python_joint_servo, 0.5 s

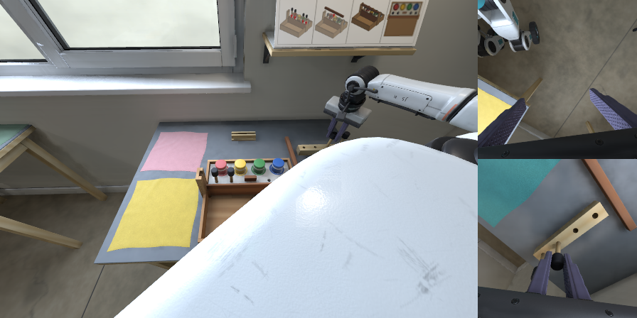R joints 100 113 -107 100 -111 80 -100, 236 -684 100, 0 -27 -96, 100 0 0, 23. L joints -9 109 21 121 112 -89 36, 341 371 262, 0 0 -100, 0 100 0, 128. Torso joints 348. Base. Head -42 50. Camera 127 -51 552, 48 -43 -77, -67 -74 0
right.servo_j([1.745, 1.971, -1.871, 1.744, -1.929, 1.396, -1.742])
right.gripper.move(0.023)
left.servo_j([-0.166, 1.905, 0.367, 2.108, 1.950, -1.560, 0.624])
left.gripper.move(0.128)
torso.move(0.348)
base.move(0.000, 0.000, 0.000)
head.move(-0.733, 0.874)

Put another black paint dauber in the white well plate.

right.servo_j([1.740, 1.976, -1.802, 1.755, -1.915, 1.457, -1.759])
right.gripper.move(0.018)
